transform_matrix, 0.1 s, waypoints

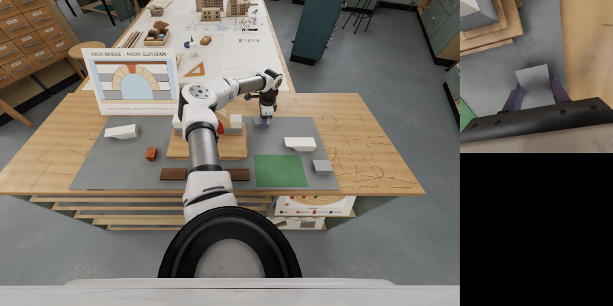R 849 -158 29, 0 0 -100, 100 0 0, 49. Base. Head 0 55. Camera 242 0 633, 57 0 -82, 0 -100 0
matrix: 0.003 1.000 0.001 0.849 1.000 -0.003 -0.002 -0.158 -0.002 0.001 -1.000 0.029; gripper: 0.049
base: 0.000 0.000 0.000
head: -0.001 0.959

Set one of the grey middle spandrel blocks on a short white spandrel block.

matrix: 0.003 1.000 0.002 0.849 1.000 -0.003 -0.002 -0.157 -0.002 0.002 -1.000 0.036; gripper: 0.040
